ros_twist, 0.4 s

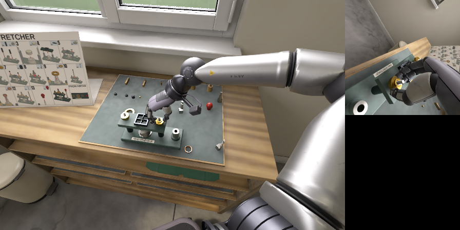R 437 -97 925, 0 0 -100, 28 96 0, 19, tips 12 24 104, 20 56 105, 4 54 105, -9 36 47. Base. Head -20 51. Camera 123 -27 1349, 59 -21 -78, -34 -94 0

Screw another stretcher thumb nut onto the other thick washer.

twist: {linear: {x: 0.000, y: 0.000, z: 0.000}, angular: {x: -0.01, y: 0.00, z: 0.08}}
gripper: {position: 0.020}
thumb: {thumb_x: -0.011, thumb_y: -0.062, thumb_z: 0.021}
index: {index_x: 0.006, index_y: 0.043, index_z: 0.013}
middle: {middle_x: -0.001, middle_y: 0.033, middle_z: 0.014}
ring: {ring_x: 0.000, ring_y: 0.000, ring_z: 0.000}
cmd_vel: {linear: {x: 0.000, y: 0.000}, angular: {z: 0.000}}
head: {pan: 0.00, tilt: 0.00}
